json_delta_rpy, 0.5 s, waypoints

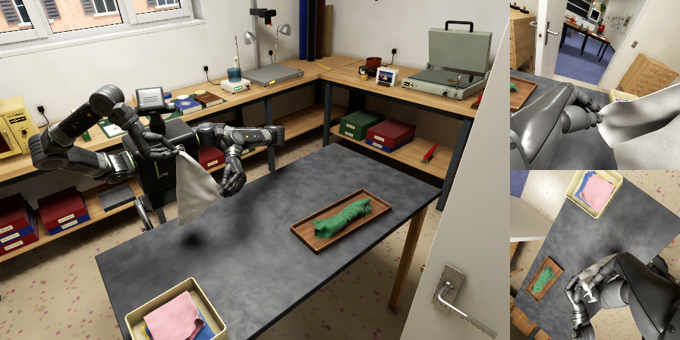R 491 -90 401, 21 88 -43, 23 -47 -85, 0, tips 11 47 121, 19 52 125, 3 56 127, -13 47 122, -27 49 110. L 533 22 213, 21 -84 -50, -98 -22 -3, 0, tips 16 -47 125, 23 -55 127, 3 -45 124, -12 -47 122, -28 -49 109. Base. Camera 1292 -344 823, -70 47 -54, 59 80 -8

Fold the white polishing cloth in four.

{"right": {"position": {"x": -9.4, "y": -1.9, "z": -11.3}, "rotation": {"roll": -6.4, "pitch": -2.6, "yaw": 19.2}, "thumb": {"thumb_x": 8.0, "thumb_y": 25.5, "thumb_z": -13.9}, "index": {"index_x": 0.7, "index_y": -16.9, "index_z": -8.1}, "middle": {"middle_x": 1.6, "middle_y": -13.4, "middle_z": -6.7}, "ring": {"ring_x": 0.0, "ring_y": -0.1, "ring_z": 0.0}, "little": {"little_x": -0.1, "little_y": -0.1, "little_z": 0.0}}, "left": {"position": {"x": -15.1, "y": 23.7, "z": 7.5}, "rotation": {"roll": 8.0, "pitch": 0.7, "yaw": -1.4}, "thumb": {"thumb_x": 3.2, "thumb_y": -36.4, "thumb_z": -19.4}, "index": {"index_x": -4.7, "index_y": 23.4, "index_z": -10.7}, "middle": {"middle_x": 1.8, "middle_y": 6.2, "middle_z": -3.7}, "little": {"little_x": 0.1, "little_y": 0.0, "little_z": 0.0}}, "base": {"forward": 0.0, "left": -0.1, "turn_left": 0.0}}
